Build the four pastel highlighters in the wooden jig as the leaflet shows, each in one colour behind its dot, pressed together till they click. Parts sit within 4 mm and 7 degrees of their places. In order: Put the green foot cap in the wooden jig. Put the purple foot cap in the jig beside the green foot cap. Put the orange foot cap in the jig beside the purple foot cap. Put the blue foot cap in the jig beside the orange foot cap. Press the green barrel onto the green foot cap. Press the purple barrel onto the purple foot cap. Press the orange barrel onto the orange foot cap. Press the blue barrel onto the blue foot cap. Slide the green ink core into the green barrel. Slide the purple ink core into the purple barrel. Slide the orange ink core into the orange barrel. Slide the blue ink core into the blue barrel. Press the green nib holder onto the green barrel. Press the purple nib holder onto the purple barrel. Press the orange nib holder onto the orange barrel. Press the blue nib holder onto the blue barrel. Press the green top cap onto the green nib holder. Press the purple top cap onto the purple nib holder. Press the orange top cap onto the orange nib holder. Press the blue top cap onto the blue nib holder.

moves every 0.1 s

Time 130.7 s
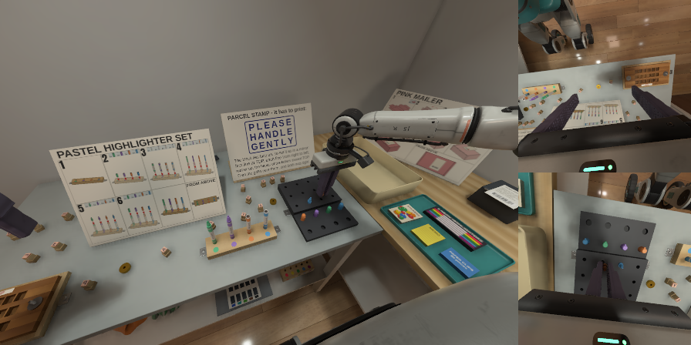C542 R551619348500600500405500469011e605533300 L397560273500600500406500467128e367519209 E481542

R469473484
R460478481
R456483479e480486513
R454485478
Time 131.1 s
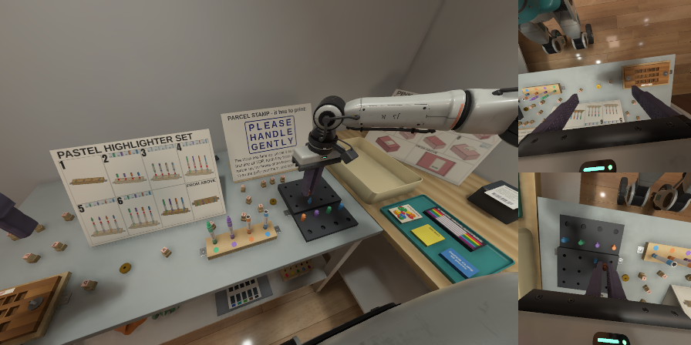C542 R533610340501600500405500469011e599528304 L397561273500600500406500467128e367519209 E481542

R454486477
R454486477
R454487477e468488513
R454488477e465487512
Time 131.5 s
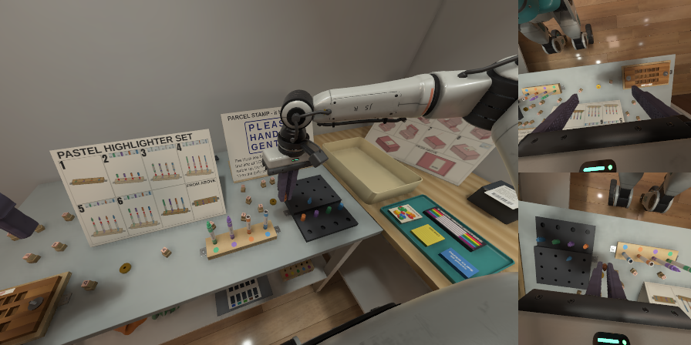C542 R513604329501600500405501469011e586523310 L397561273500600500406500467128e367519209 E481542

R454489478e463490511
R454491478e462491509
R458495479e463494507
R464500482e468497505
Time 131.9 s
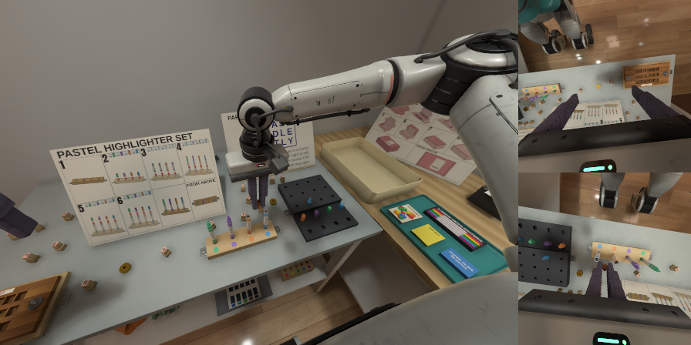C542 R493600320501600500405501469011e568518314 L397560273500600500406500467128e367519209 E481542

R475506488
R488511494
R496510498
R499505500
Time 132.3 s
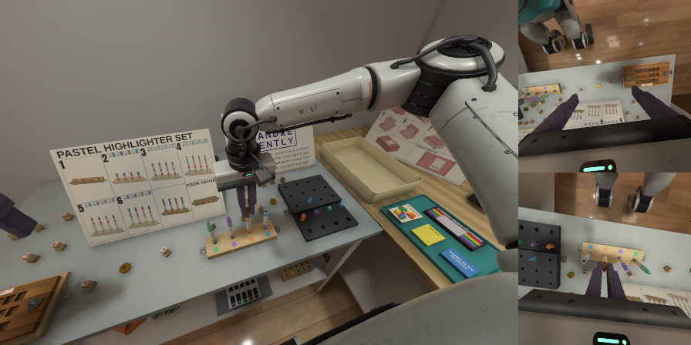C542 R488604317500600499405500469011e561519315 L397560273500600500406500467128e367519209 E481542

hold
hold
R500502500
R500504500
R500506500
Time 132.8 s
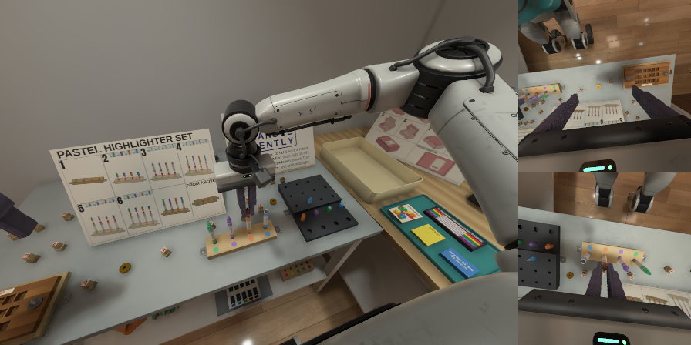C542 R488605317500600499405500469011e561520316 L397560273500600500406500467128e367519209 E481542

R500507500
R500508500
R501509500
R501508500
